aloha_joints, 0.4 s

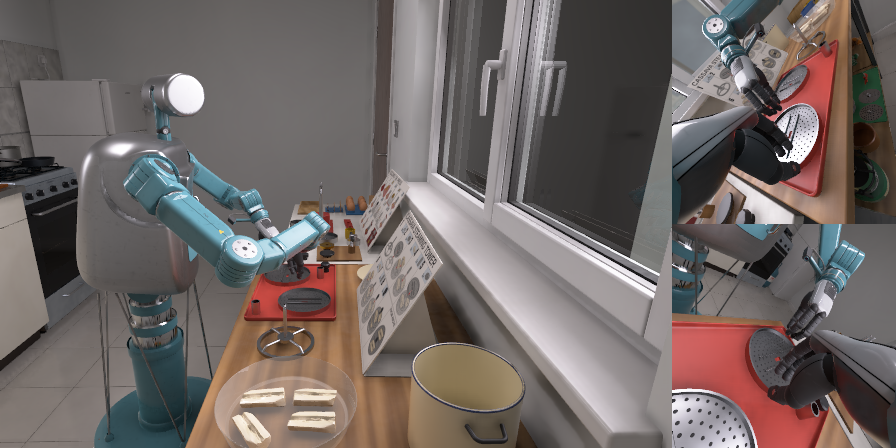R joints 58 39 -57 96 95 -71 -65, 457 -109 49, 4 12 -99, -26 96 11, 19, tips 15 30 125, 21 64 126, 4 64 125. L joints 51 37 -69 128 34 -63 21, 398 30 49, 11 -5 -99, -51 86 -10, 19, tips 15 -29 125, 21 -64 126, 4 -64 125. Torso joints 242. Base. Camera 271 -1311 573, 24 93 -29, 97 -25 1
[0.892, 0.654, -1.206, 2.229, 0.590, -1.100, 0.361, 0.20, 0.015, -0.029, 0.125, 0.021, -0.064, 0.126, 0.004, -0.064, 0.125, 1.007, 0.677, -0.991, 1.671, 1.652, -1.247, -1.140, 0.20, 0.015, 0.030, 0.125, 0.021, 0.064, 0.126, 0.004, 0.064, 0.125, 0.242, 0.000, 0.000, 0.000]

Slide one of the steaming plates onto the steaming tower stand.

[0.842, 0.652, -1.227, 2.174, 0.540, -1.031, 0.338, 0.20, 0.015, -0.030, 0.125, 0.021, -0.063, 0.126, 0.004, -0.064, 0.125, 0.968, 0.657, -1.002, 1.618, 1.633, -1.218, -1.198, 0.20, 0.015, 0.030, 0.125, 0.021, 0.064, 0.126, 0.004, 0.064, 0.125, 0.241, 0.000, 0.000, 0.000]
